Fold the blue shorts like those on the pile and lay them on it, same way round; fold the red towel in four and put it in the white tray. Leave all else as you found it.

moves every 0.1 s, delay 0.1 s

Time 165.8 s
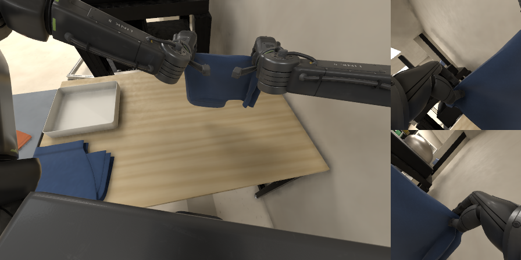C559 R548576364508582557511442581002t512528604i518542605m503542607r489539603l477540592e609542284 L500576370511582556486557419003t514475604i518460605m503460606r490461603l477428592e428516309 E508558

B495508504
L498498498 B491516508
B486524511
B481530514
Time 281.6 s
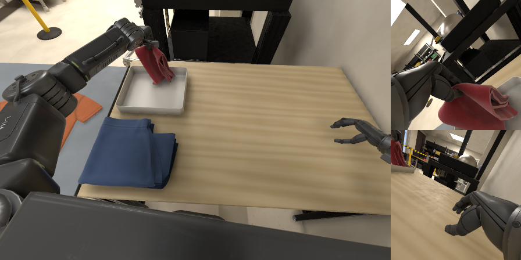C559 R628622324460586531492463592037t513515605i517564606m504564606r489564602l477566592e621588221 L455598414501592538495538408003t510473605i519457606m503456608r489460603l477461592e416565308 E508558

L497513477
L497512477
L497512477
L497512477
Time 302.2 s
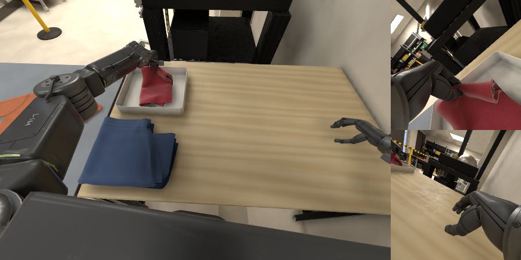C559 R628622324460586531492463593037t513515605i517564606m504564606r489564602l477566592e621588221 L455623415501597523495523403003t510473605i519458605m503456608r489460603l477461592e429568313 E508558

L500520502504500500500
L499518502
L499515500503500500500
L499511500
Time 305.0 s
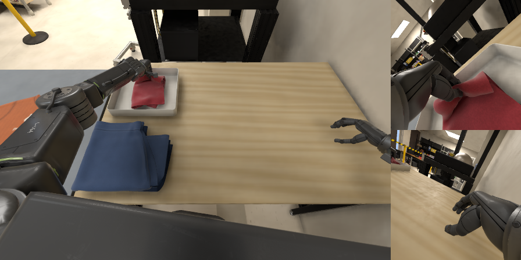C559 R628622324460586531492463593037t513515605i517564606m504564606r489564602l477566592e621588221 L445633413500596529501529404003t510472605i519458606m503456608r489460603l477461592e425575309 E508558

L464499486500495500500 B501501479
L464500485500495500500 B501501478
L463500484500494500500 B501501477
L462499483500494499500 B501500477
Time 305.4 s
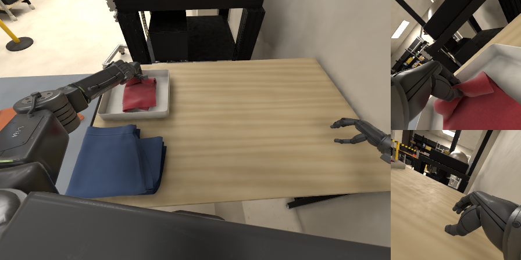C559 R628622324460586531492463593037t513515605i517564606m504564606r489564602l477566592e621588220 L431633408497596529507529405003t510472605i519458606m503456608r489460603l477461592e415574304 E508558

L462499482500494499500 B501500477
L463499481500494500500 B501501477
L464499481500494500500 B501501477
L464500481500494500500 B501501478
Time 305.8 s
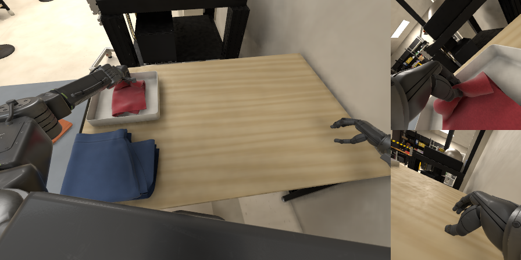C559 R628622324460586531492463592037t513515605i517564606m504564606r489564602l477566592e621588220 L418633402496596529515529405003t510472605i519458606m503456608r489460603l477461592e406574298 E508558

L466500481500495500500 B501501479
L468500482500495500500 B500501481
L471499483500496500500 B500500482
L474499483500496500500 B501500483
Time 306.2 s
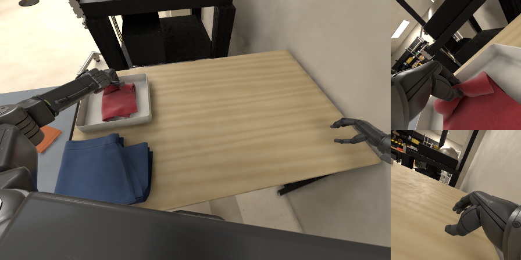C559 R628622324460586531492463593037t513515605i517564606m504564606r489564602l477566592e621588221 L408633397494596528520529406003t510472605i519458606m503456608r489460603l477461592e400573293 E508558

L477499485500496500500 B501501485
L480500487500496500500e490494491 B500501488
L482500489 B500500490
L486499490500498500500 B501500492
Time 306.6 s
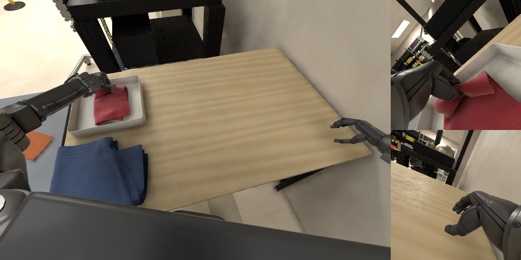C559 R628622324460586531492463593037t513515605i517564606m504564606r489564602l477566592e621588221 L399633391492596528525529408003t510472605i519458606m503456608r489460603l477461592e395571288 E508558

L491499493 B501500494
L494500495 B500500496
L497499497500499500500
hold
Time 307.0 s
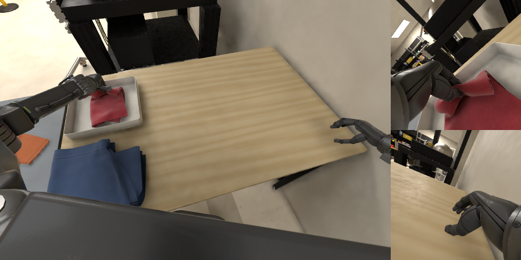C559 R628623324460586531492463593037t513515605i517564606m504564606r489564602l477566592e621588221 L396633389492596528526529408003t510472605i519458606m503456608r489460603l477461592e393570286 E508558

L499499499
hold
hold
hold
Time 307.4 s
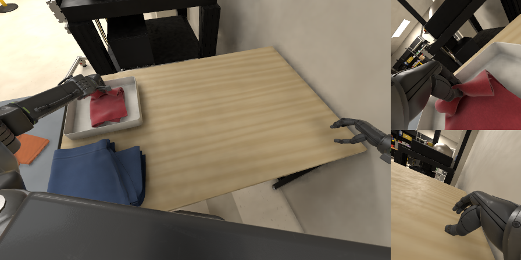C559 R628623324460586531492463593037t513515605i517564606m504564606r489564602l477566592e621588222 L395633389492596528527529408003t510472605i519458606m503456608r489460603l477461592e393570286 E508558

L500497501
L499496504499500500500
L499494508498500499500
L498493511497500499500
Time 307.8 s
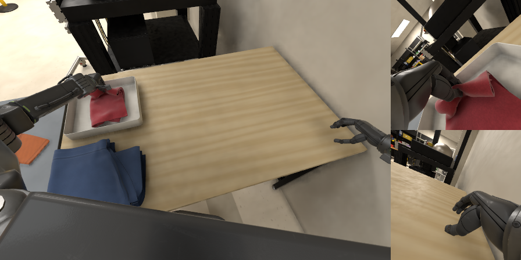C559 R628622324460586531492463592037t513515605i517564606m504564606r489564602l477566592e621588222 L395632390492596527527528408003t510472605i519458606m503456608r489460603l477461592e394570287 E508558

L498492513497500499500
L497492513497500499500
L497493514497501499500
L496493514
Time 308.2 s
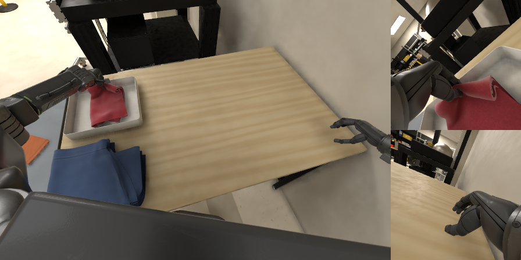C559 R628623324460586531492463593037t513515605i517564606m504564606r489564602l477566592e621588221 L394630395493597523527524407003t510473605i519458606m503456608r489460603l477461592e397569291 E508558

L496494514
L496494513
L496495513
L496496513501499501500
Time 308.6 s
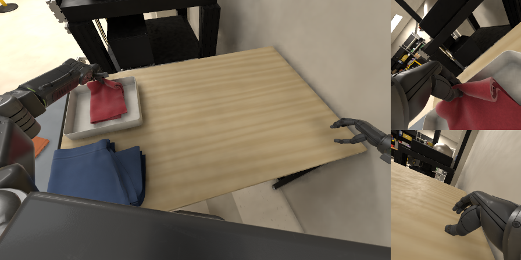C559 R628623324460586531492463593037t513515605i517564606m504564606r489564602l477566592e621588221 L393628400494597522526522406003t510473605i519458606m503456608r489460603l477461592e402568297 E508558

L496496513
L497496512502500500500
L498497510
L498498507501500500500
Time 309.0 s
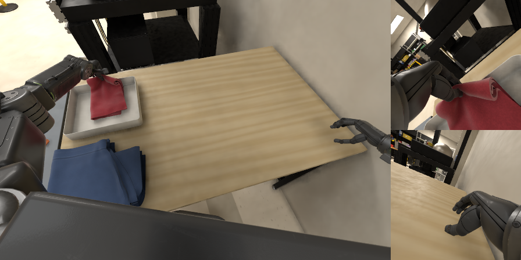C559 R628623324460586531492463593037t513515605i517564606m504564606r489564602l477566592e621588221 L392628404494597523526524406003t510473605i519458606m503456608r489460603l477461592e406569300 E508558

hold
hold
hold
hold
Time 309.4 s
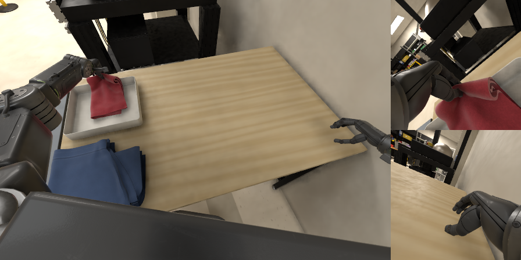C559 R628623324460586531492463592037t513515605i517564606m504564606r489564602l477566592e621588221 L391627406494597523527524407003t510472605i519458606m503456608r489460603l477461592e410569303 E508558

hold
L500500499
L500500500
hold
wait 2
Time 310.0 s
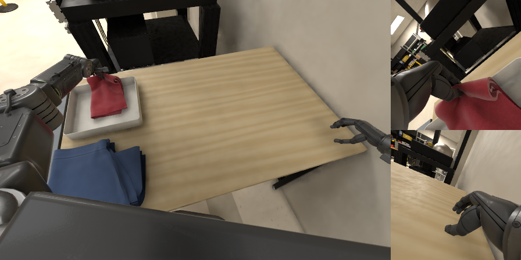C559 R628623324460586531492463592037t513515605i517564606m504564606r489564602l477566592e621588221 L391627406494597523527524407003t510472605i519458606m503456608r489460603l477461592e410569303 E508558

L500498500503500501500t508462480i496522488r501501499l499499500
L499497502505500502500t506473488i498511495m501506495r500493501l497493502
L498496503508500503500t503499499i499489501m500487499r498477502l496478503
L498495505511500503500t503520500i500476500m500474499r500474500l500471501
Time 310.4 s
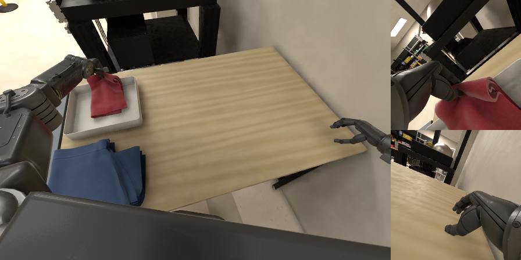C559 R628623324460586531492463592037t513515605i517564606m504564606r489564602l477566592e621588221 L391627407492596526526528408004t510472605i520456606m503454608r489456604l475457593e410569303 E508558

L498495506513500503500t503525500i499473499m500474498r500476499l501476499
L498496506513500503500t502525499i498479498m500483497r502487498l502488498
L498496507513500504500t500510499r501493498l502493498
L498498507513500504500t500502499m500499499r501497499l502495498
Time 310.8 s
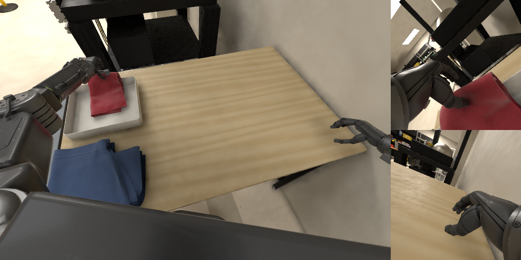C559 R628623324460586531492463592037t513515605i517564606m504564606r489564602l477566592e621588221 L390625410488591540525541412054t513495604i518429605m503428605r489429603l475430593e409571301 E508558

L498498507513500504500t500498500
L498497508514500503500t500497500i501500500
L497492510514500504500
L494498506511499503500
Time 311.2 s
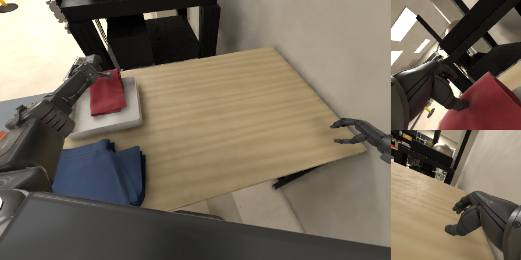C559 R628623324460586531492463593037t513515605i517564606m504564606r489564602l477566592e621588221 L389623415484581556522558422054t513494604i518427605m503427605r490427602l477425591e415579302 E508558

L490501501508498503500
L498508498505499502500e524492516
L505509497503500501500e515491511
Le508494506
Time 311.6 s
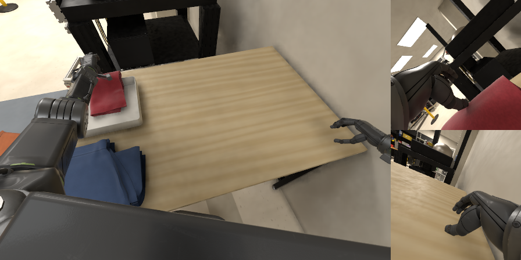C559 R628623324460586531492463593037t513515605i517564606m504564606r489564602l477566592e621588221 L387623416481577561521564426054t513494604i518427605m503427605r490427602l477425591e423579306 E508558

hold
hold
hold
hold
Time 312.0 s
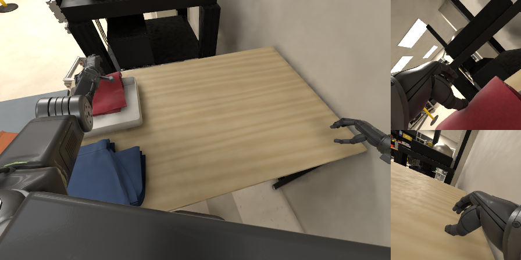C559 R628623324460586531492463593037t513515605i517564606m504564606r489564602l477566592e621588221 L389625416482576562521565427054t513494604i518427605m503427605r490427602l477425591e424577307 E508558

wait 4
L500498498
hold
hold
Le499503498
Le498505497
L499498498t500497500i500503500m500502500r500502500l500503500e497506496
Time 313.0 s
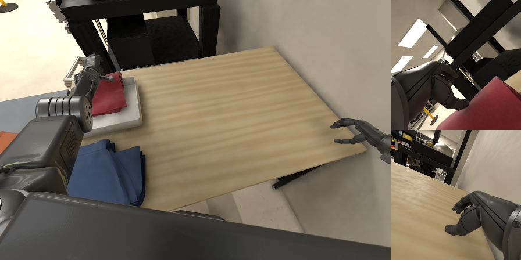C559 R628623324460586531492463593037t513515605i517564606m504564606r489564602l477566592e621588221 L389625416482576562521565427054t513494604i518427605m503427605r490427602l477425591e425578307 E508558

L496495496498499499500t500494500i500506500m500505500r500505500l500506500e488512489
L499490493495500498500i500506500l500506500e478520478
L504486488491501497500t500495500i500506500m500505500r500505500l500506500e468519471
L508485483487502495500t500496500m500505500r500505500l500503500e466511473
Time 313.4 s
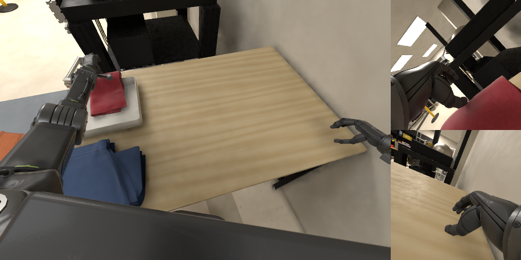C559 R628623324460586531492463593037t513515605i517564606m504564606r489564602l477566592e621588221 L387622415481578559522562425044t513489604i518433605m503432605r490431602l477431591e421582303 E508558

L509488479485502495500t500494500i500503500m500501500r500506500l500504500e468502478
L509492477484501495500t500501500i500500501m500501500r500501500l500501500e473497482
L508496475484501495500t500495500i500503500m500502500r500501500
L507499472484500495500t501484497i499509499m500506499r500499500l500499500
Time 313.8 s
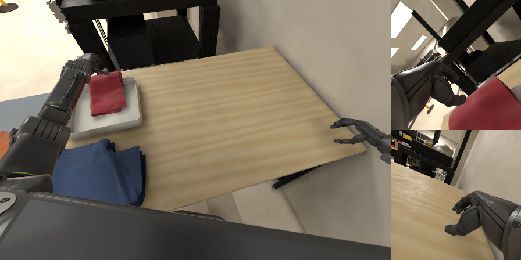C559 R628623324460586531492463592037t513515605i517564606m504564606r489564602l477566592e621588222 L391619407488590543524545414037t513485604i518436605m503435605r490436602l477435591e408584293 E508558

L507502469484500495500t500499500i500501500m500501500
L507504468484500495500t500505500
L507506469484500495500
L507509470484500495500t500505501i500498500
